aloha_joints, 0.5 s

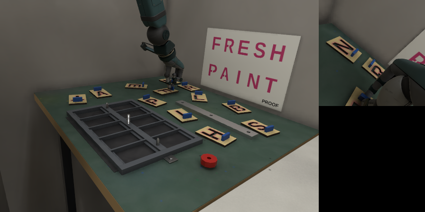R joints 36 90 65 -13 10, 591 -354 27, 7 8 -99, 73 -69 0, 0, tips 14 36 124, 16 54 125, 6 44 69. Torso joints 914. Base. Camera -320 -415 285, 93 11 -36, 14 -99 5
[0.621, 1.572, 1.141, -0.221, 0.174, 0.00, 0.014, 0.036, 0.124, 0.016, 0.054, 0.125, 0.006, 0.044, 0.069, 0.914, 0.000, 0.000, 0.000]

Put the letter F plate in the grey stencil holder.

[0.621, 1.502, 1.216, -0.226, 0.174, 0.00, 0.016, 0.045, 0.121, 0.017, 0.045, 0.122, 0.006, 0.044, 0.065, 0.914, 0.000, 0.000, 0.000]
